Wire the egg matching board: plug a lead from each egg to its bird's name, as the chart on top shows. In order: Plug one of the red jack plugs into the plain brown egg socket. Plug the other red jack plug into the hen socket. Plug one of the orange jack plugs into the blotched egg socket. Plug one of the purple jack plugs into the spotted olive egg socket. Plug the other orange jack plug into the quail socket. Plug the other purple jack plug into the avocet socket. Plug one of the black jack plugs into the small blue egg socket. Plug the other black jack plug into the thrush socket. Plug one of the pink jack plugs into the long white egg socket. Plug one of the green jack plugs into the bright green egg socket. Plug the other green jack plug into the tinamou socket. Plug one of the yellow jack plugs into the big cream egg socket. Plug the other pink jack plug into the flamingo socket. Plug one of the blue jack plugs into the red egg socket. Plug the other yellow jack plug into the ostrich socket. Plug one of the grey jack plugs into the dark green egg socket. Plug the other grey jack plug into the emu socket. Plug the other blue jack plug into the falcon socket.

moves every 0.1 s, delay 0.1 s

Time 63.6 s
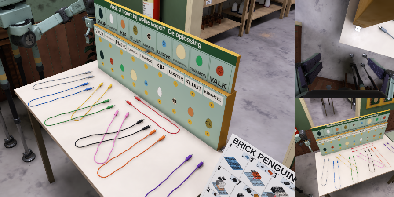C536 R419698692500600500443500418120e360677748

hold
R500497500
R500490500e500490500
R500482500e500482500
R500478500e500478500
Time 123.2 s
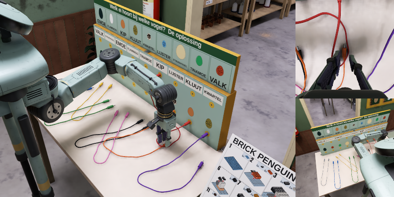C536 R521723483502600502558500418026e461662551

hold
hold
R499502499499500501500
R499503499
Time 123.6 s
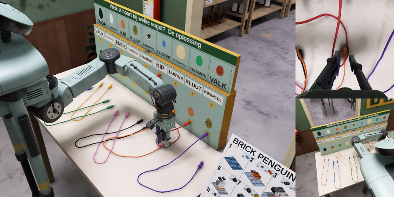C536 R520723483502600502558500418026e461662551

R499506499
R499509499
R499508500
R500505500500500500474
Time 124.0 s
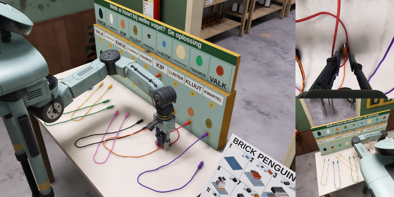C536 R520726482501600501557500418026e461664551

R500503500
hold
hold
hold
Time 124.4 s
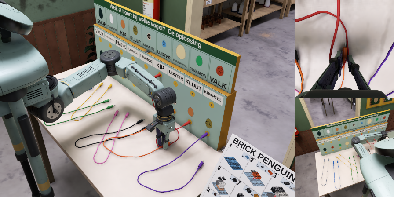C536 R520727482501600501557500418015e461665551

hold
R503496500e500494499
R506491501
R513490501
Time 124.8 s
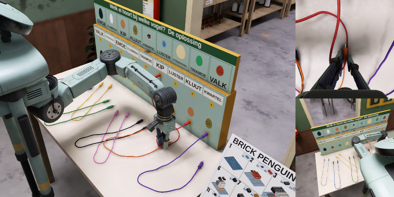C536 R520726483501600501558500418012e461664551

R521492501
R529494502
R531494503
R526486501
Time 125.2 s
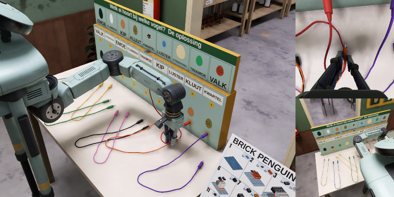C536 R530723483500600501557500418012e465663547

R519475499500499499500e508487488
R516461496501498498500e506477486
R516452493501498498500e507474482
R517448490501497498500e509475478
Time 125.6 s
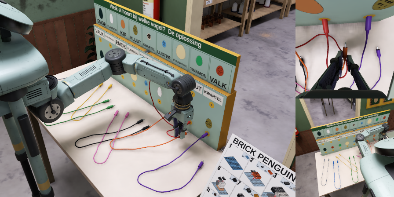C536 R538711482502600501559500419012e469658542

R518448489501497498500e511475474
R520450488502497498500e511477471
R521452489502497498500e511478468
R524458494502497498500e510481468
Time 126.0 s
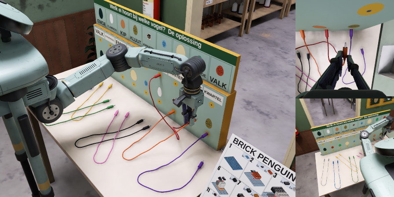C536 R545691478504600503562500421012e473648531

R524466500501498498500e509486471
R521480504e507493479
R516491506501499499500
R509497505
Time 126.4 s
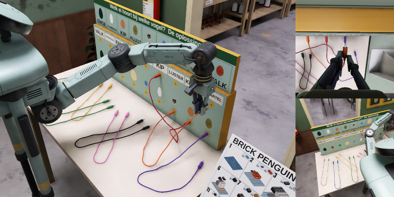C536 R555677478505600504564500423012e477642519

hold
hold
hold
R503500502499498500500
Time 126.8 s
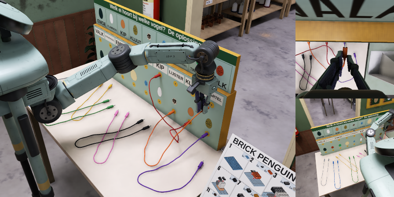C536 R557676479506600505565500424012e477642517

R505500504499496501500
R506500505499497501500
R506500504
R506500505
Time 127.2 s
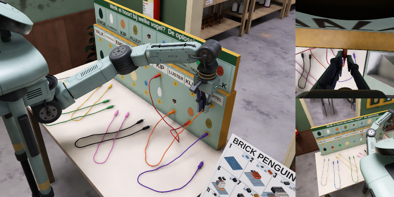C536 R558676480504600504567500426012e478643516

R507501506
R506501506501500499500
R507501507
R509501509502500498500
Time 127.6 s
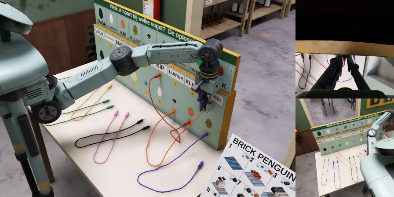C536 R559676481504600504567500426012e479643514

R511501510502500497500
R510502510
R509502509502499497500
hold
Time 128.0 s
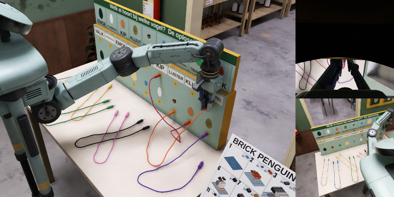C536 R561676482505600504567500425012e479643513

hold
hold
hold
R502501502500500499500
R500500500
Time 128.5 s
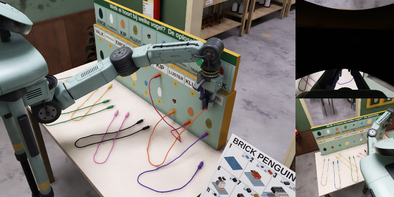C536 R562675483506600505567500426012e479643513

R499500499500500500500
R499500500500500500514
hold
hold
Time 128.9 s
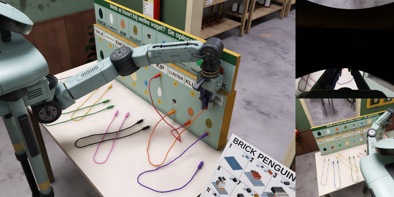C536 R562675483506600505567499426013e479643514

hold
hold
hold
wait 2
R500493498
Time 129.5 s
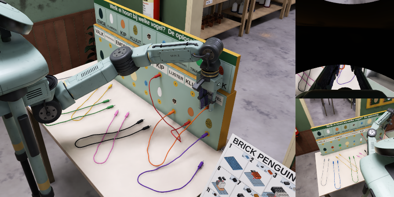C536 R561675483506600505567499426026e479643514

R500488493
R500490482500498500500
R500500471500497501500
R499518467499495501500e506505487
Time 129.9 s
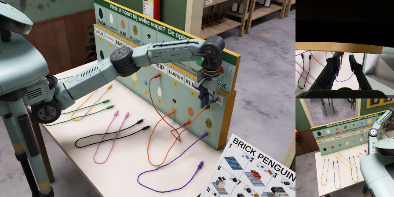C536 R561672479506600505568499426026e480642510

R496535469499494501500e505512499
R493544474499493501500e505517508
R492546477499493501500e504519510
R491546479498493501500e505520509
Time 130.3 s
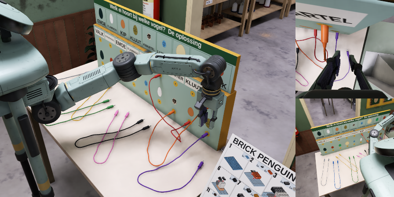C536 R560684466504600504573500432026e482646508

R491546478498493502500e505521505
R492546478498493502500e506521501
R492547479499494501500e505521501
R494543483499495500500e504521502
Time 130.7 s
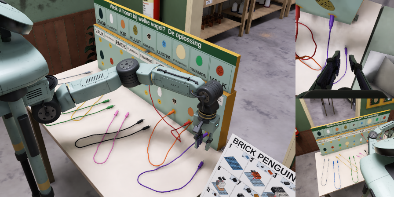C536 R556706456502600502581500441026e484655510

R496537488499496500500e504519501
R498528494e503513500
R499520497
R500509499
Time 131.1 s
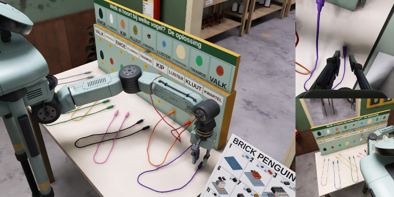C536 R554721452501600502583500445026e486662510

hold
hold
hold
R500506501499499501500
R500512501
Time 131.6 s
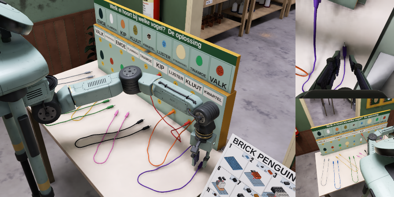C536 R554722452501600502583500445026e486663510

R500514501500499500500
R500510500
R500507500
R500504500500500500474
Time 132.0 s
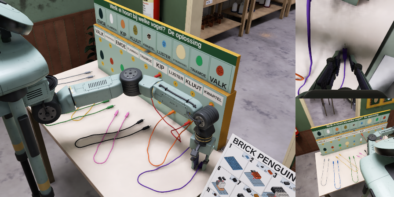C536 R554727452501600501584500446026e486666511

R500503500
hold
hold
hold
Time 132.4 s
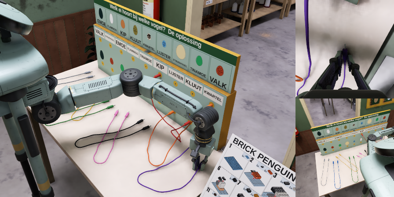C536 R554728452501600501584500446012e486667511

hold
R500493500
R499485500
R495473501500501500500e497483502
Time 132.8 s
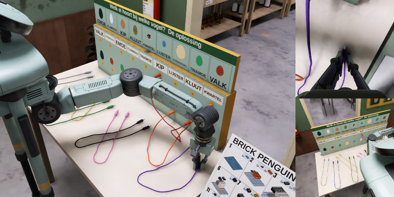C536 R554726452501600501584500446011e486666511

R491465502500502500500
R486458504500504500500
R482455506500505501500
R479454508500506501500e489475513
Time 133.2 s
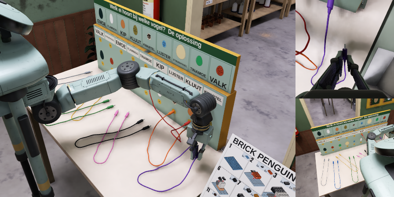C536 R550711453501600501582499442011e484659514

R477455510500506501500
R477456515500506500500
R477459520500506501500
R480463527500506501500e482482522
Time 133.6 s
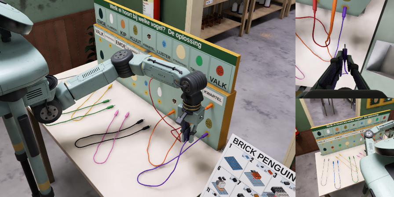C536 R540692458502600501577499436011e479649520

R484468534500506501500e480484524
R490475542500506501500
R495482547500506501500
R501487550500506500500
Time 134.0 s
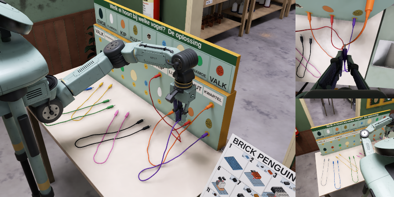C536 R535680473501600501570500429011e471643530

R504491549500505500500
R508494545501504500500e489499513
R512496538501503500500e493498507
R513498526
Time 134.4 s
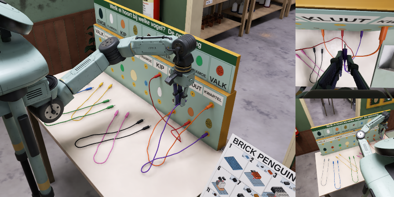C536 R536676491501600500566499425011e465644539

R511500516
R506501507
R502501502
hold
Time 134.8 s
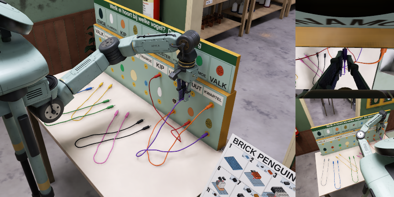C536 R540676499501600501565500424011e465644539

hold
hold
hold
hold
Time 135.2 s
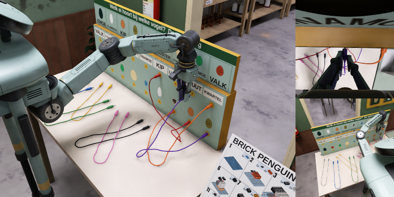C536 R540676499501600501565500424011e465644539

hold
hold
hold
hold
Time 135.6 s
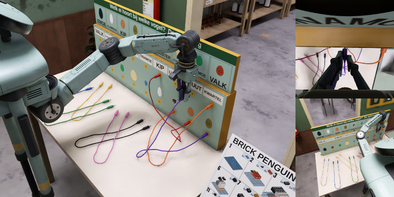C536 R540676499501600501565500424011e465644539

hold
hold
hold
hold
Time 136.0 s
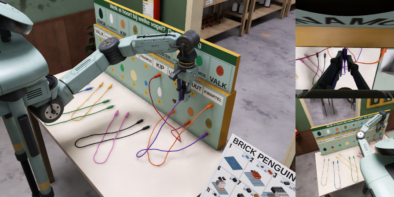C536 R540676499501600501565500424011e465644539

hold
R503499502
R505499505
R506499506
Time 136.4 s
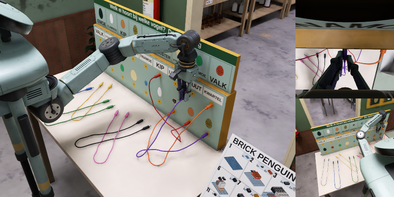C536 R541676499501600501565500424011e465644539

R506500505
R505500503
R504500503
R505500504501500499500
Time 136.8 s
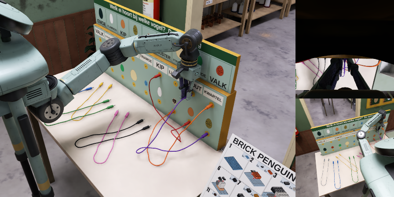C536 R543676501501600501565500424011e466644538

R507500506501500498500
R507500506501500498500
R508500507
R509500507502500497500
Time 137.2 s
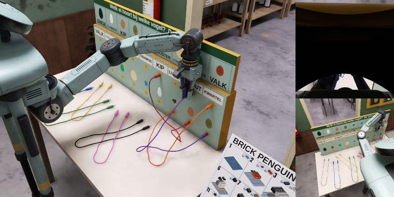C536 R544676502501600501565500424011e466645538

R507500506
hold
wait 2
R503500502501500499500
R500500500500500500500
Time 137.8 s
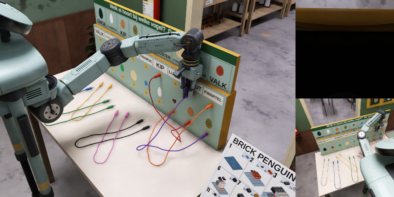C536 R545676503501600502564500424011e467645537

R499500499
R499500499500500500515
hold
hold
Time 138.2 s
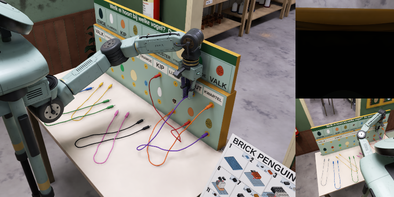C536 R545676502501600502565501424014e467645537

hold
hold
hold
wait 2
R498493501
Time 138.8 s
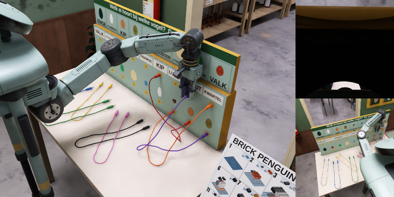C536 R545676502501600502565501424026e467645537

R494487501e494491501
R483489503500501499500e486491511
R471497506e478495522
R464512508501502499500
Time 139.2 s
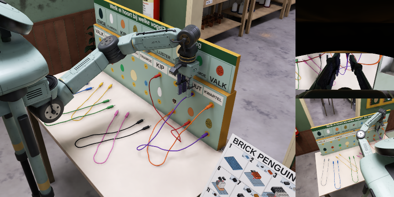C536 R541672503502600502564500423026e464642539

R463525507501503499500
R466535506501503499500
R468539505501503499500
R469541504500503499500e476520525
